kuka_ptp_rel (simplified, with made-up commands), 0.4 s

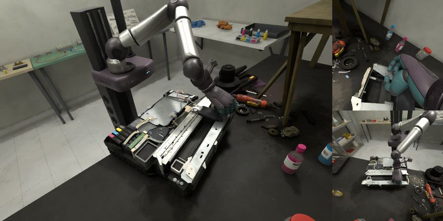R joints -47 67 -66 103 118 49 -64, 622 63 103, 6 24 -97, 99 -10 3, 5, tips 17 32 106, 18 62 108, 6 43 73, -10 40 66, -22 39 59. Torso joints 703. Base. Camera 804 -498 583, -53 57 -63, 78 61 -11

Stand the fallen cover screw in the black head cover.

PTP_REL {A1 -1.50, A2 0.47, A3 -0.54, A4 0.49, A5 -0.36, A6 -2.66, A7 4.39}
